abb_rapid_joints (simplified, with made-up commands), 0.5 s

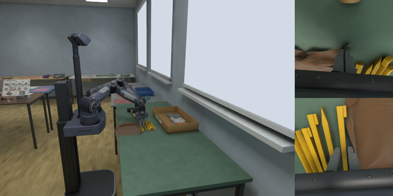R joints -57 94 -78 88 -105 -68 63, 506 -59 32, 0 0 -100, -100 -1 0, 16. L joints 26 67 44 92 -56 52 -46, 485 77 21, -9 -34 -94, 99 1 -10, 2. Torso joints 594. Base. Camera 260 -1587 688, 19 95 -25, 98 -19 0
T_ROB_R: MoveAbsJ [-56.8,93.9,-78.5,88.1,-104.7,-68.4,62.9], v10, fine, tool0;
T_ROB_R: g_MoveTo 16.1;
T_ROB_L: MoveAbsJ [26.1,66.8,44.3,92.3,-55.7,51.5,-46.0], v10, fine, tool0;
T_ROB_L: g_MoveTo 1.8;
Set_torso [594.2];
Set_base [0.0,0.0,0.0];

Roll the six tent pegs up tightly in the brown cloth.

T_ROB_R: MoveAbsJ [-54.5,93.9,-78.9,83.4,-106.8,-71.0,64.9], v40, fine, tool0;
T_ROB_L: MoveAbsJ [26.1,66.9,44.3,92.2,-55.7,51.6,-46.0], v10, fine, tool0;
T_ROB_L: g_MoveTo 0.0;
